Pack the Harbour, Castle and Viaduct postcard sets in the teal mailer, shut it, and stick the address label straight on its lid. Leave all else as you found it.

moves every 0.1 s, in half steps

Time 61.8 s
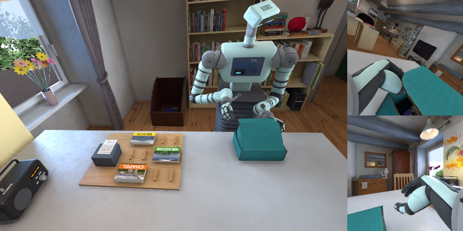C535 R572641436524553419428454448028t513519604i518560605m504560605e532660535 L633662423457524413410500544000t512470604i516458604m503458605e682663523

R509450487510488533500e483490444
R511452489508488533500
R515456490508486533500
R526466495508486533500
R538478502508486533500
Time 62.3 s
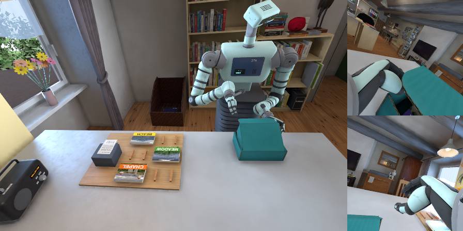C535 R576631434515566426452439436028t513519604i518560605m504560605e530657520 L633662423457524413410500544000t512470604i516458604m503458605e682663523

R549490506510486533500e517494456
R557498510510486531500e524496459
R562502513508486531500e530498464
R562504515508486533500e535498468
R558506514510488531500e537498470
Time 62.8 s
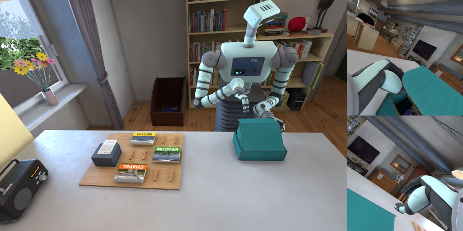C535 R591632437501574433481435427028t513519604i518560605m504560605e538656510 L633662423457524413410500544000t512470604i516458604m503458605e682663523

R551504510507490527500
R539502508506492519500
R523500505503494512500
R511500505
hold
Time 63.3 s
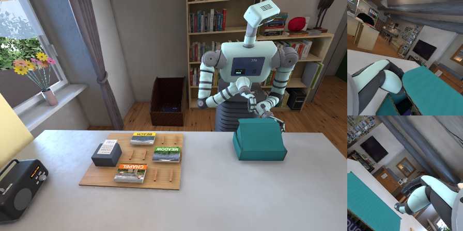C535 R598633438495576436494436424028t513519604i518560605m504560605e544656505 L633662423457524413410500544000t512470604i516458604m503458605e682663523

hold
hold
R500506496t500498500i500502500m500502500 Lt500493498i500504499m501502499
R499514492 L500498502t500499500i500501500m500501500
R497526488 L500498504t500501500i500499500m500499500
R496534484 Lt500501500i500498500m500498500
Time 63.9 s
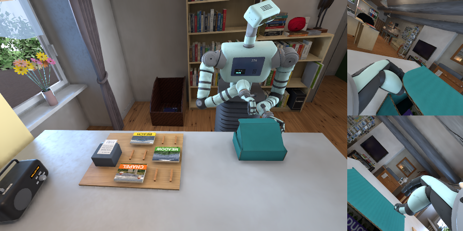C535 R598638436495576436494436424031t513518604i518562605m504562605e542656506 L634662423457524413410500544003t512472605i516456605m503457605e682663524

R496530486e477494497 L500498504500502500500t500502499i500498499m500497499
R497520492502498500500 Lt500502500i500497500m500497500
R500506498 L501498506t500508500i500490500m500488500
R500500500500500500500t499499500 L501496510t500513500i500484501m500485500
L505494524t501517500i501481501m500482500
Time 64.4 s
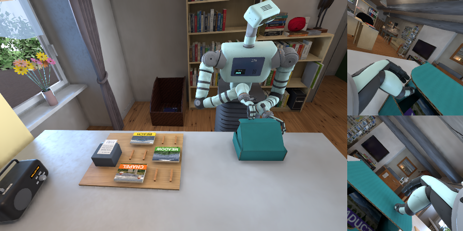C535 R598642434495577436494436423031t513518604i518562605m504562605e538655505 L634662425456524413411500545026t512481604i516443605m503443605e683663525

Rt499499501i500500501 L510492535500502500500t501518500i501480500m500482500
L526492533502510498500t500519500i501481500m501481500
L543494525502520496500t500513500i501486500m501486500
Rt499498500 L557496508504528496500t500506500e591474518
R504498500 L565498489505534493500e592468510
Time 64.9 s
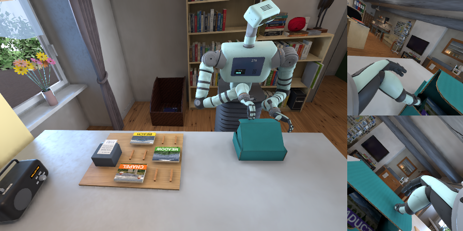C535 R598641434495577436494436423032t512517605i518562606m504562605e538655505 L644661431443528423420501560068t513502605i518421605m504421605e698659531

R512498499 L560498475503536494500e592464492
R524498499 L551500468503536494500e587462472
R536498500 L535504454503536494500e582464442
R544500499t501499500 L517508438503536494500e578460409
R546500497 L501510417505536491500
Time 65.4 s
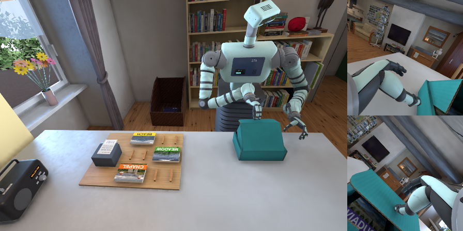C535 R607642433495577436494436423032t512517604i518562606m504562605e546655503 L653663418422534448446503584069t513501605i518420605m504421605e721649519

R546498497 L485514405505536491500
R546498499 L477516400505536493500
R544498499t502500500e539494488 L474516398505536491500
R536498500e531494486 L474516396505536491500
R528498501e523496491 L470518397505534491500
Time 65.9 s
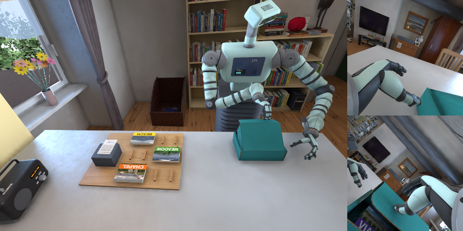C535 R618642432495577436494436423032t513517604i518562606m504562605e557655500 L647668393412540476475502597069t513501605i518420605m504421605e726634480

R514498502 L460520410505530491500
R502498502 L448520429503526492500
L433518461501516494500
L428516490502508496500
L442512507
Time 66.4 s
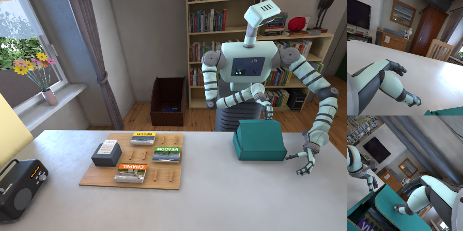C535 R620642432495577436494436423032t514517604i518562606m504562605e559655500 L631675378411545495495500600069t513501605i518420605m504421605e710626457

L463506508
L483502506
Rt499499500 L492500503
Rt499499501
hold
hold
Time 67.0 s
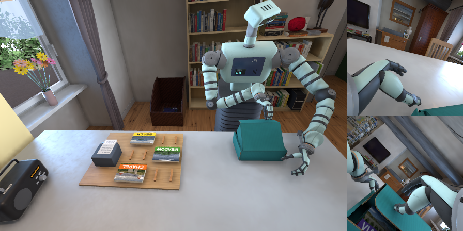C535 R620642432495577436494436423032t513517605i518562606m504562605e559655500 L627676379411545495495500600069t513501605i518420605m504421605e707628457

hold
Rt499499500 L498496502
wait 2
R498506496496500500500t499499499 L493496509
R497516492490500501500 L489496513
R495524493484500502500t499500499 L486496518
R497530490480500500500 L484496520
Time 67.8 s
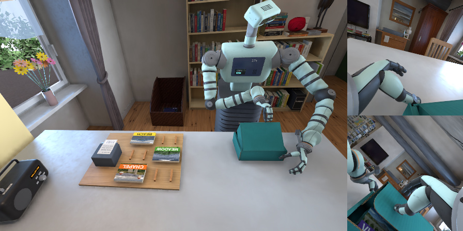C535 R620645431495572431495431428032t513517604i518562606m504562605e556654500 L626676381411545495494500600069t513501605i518420605m504421605e708629458

R496530484476500501500 L484496518
R496528482474500503500 L487496514
R497528488476500503500 L491496511
R498530498480500500500t500501501e491496495
R499532506486500500500
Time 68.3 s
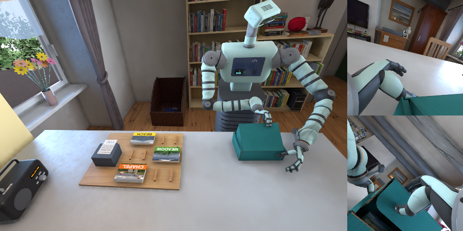C535 R619653427493556418495417444033t511516604i518562606m504562605e551654499 L624675383411545496495500600067t512500605i518420605m504421605e708629458

R499530512t501501501 Lt501502499
R499522512506500499500i500499499 Lt501503499
R499512510516500500500t502500500
R499504506526500499500
R499502506532500496500m500498501 Lt501503499
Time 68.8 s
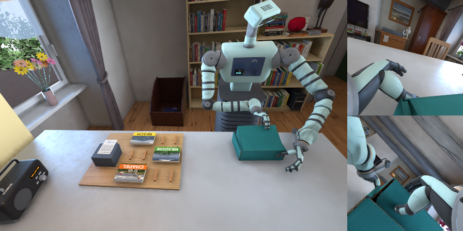C535 R619659430494563423495423437035t511515605i518563605m504563605e552655502 L623675383411545496495500600067t512500605i518420605m504421605e708629458

R499500506536500496500t502503500i500499500m500499500e513504505
R499500506536500498500t502509499i500497500m500498500 Lt501504499
R501502506536500498500t501510499m500498499
R501506506534500496500i500496499m500497499
R499510508526500497500t499505499i500496499
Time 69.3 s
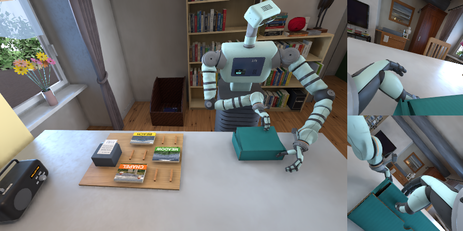C535 R620661432496585448493448415028t513521604i518561605m504562605e557657504 L623675384411545495495500600068t513501604i518420605m504421605e708630459

R499514508518500498500i500496500m500497500 Lt501504500
R499522506510500499500t500503499e500500500
R499528506t501500500i500499500e492498499 Lt501502500
R499526506498500500500m500498500
R498528504496500500500t501496501i500500499 L498498502t501500500
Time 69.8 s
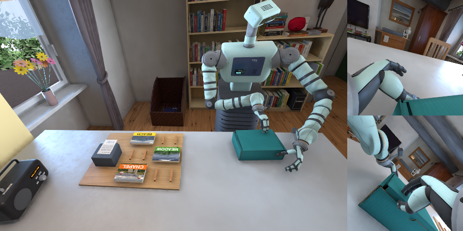C535 R620665434497589455493455411023t512526603i518560605m504563606e557657506 L623675384411545495495500600070t513503604i518420605m504421605e708630459

R498526500i500499500m500496499
Rt501491503
Lt500501500
Rt500498501m500498500 Lt499499500
Ri500501500
